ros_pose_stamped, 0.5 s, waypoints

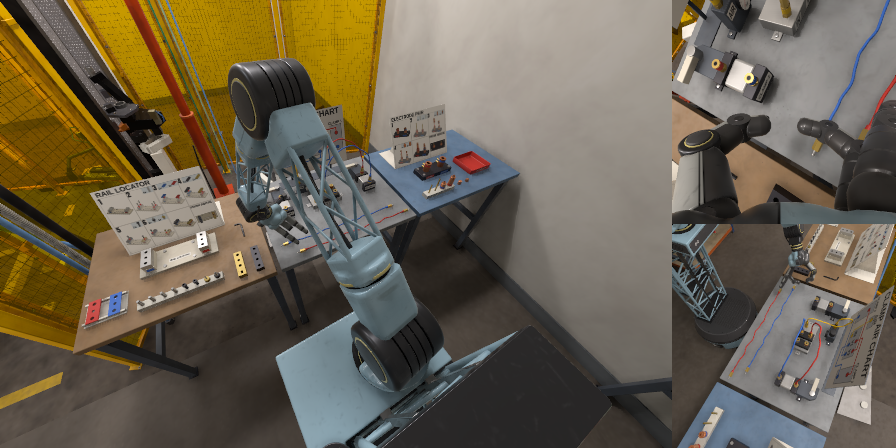R 744 29 112, 38 -40 -83, -91 -32 -26, 32, tips 0 -28 158, 30 123 159, 0 27 160, -30 125 157. Camera 7 166 929, 56 -31 -77, -49 -87 0
pose: {position: {x: 0.7439, y: 0.0290, z: 0.1118}, orientation: {x: 0.761, y: -0.580, z: 0.287, w: 0.047}}
gripper: {position: 0.0318}
thumb: {thumb_x: 0.0000, thumb_y: -0.0283, thumb_z: 0.1578}
index: {index_x: 0.0303, index_y: 0.1225, index_z: 0.1590}
middle: {middle_x: 0.0000, middle_y: 0.0269, middle_z: 0.1600}
ring: {ring_x: -0.0303, ring_y: 0.1248, ring_z: 0.1568}

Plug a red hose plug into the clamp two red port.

pose: {position: {x: 0.6155, y: 0.0005, z: 0.0692}, orientation: {x: 0.702, y: -0.711, z: 0.035, w: 0.015}}
gripper: {position: 0.0323}
thumb: {thumb_x: 0.0000, thumb_y: -0.0287, thumb_z: 0.1585}
index: {index_x: 0.0303, index_y: 0.1248, index_z: 0.1568}
middle: {middle_x: 0.0000, middle_y: 0.0268, middle_z: 0.1601}
ring: {ring_x: -0.0303, ring_y: 0.1248, ring_z: 0.1569}
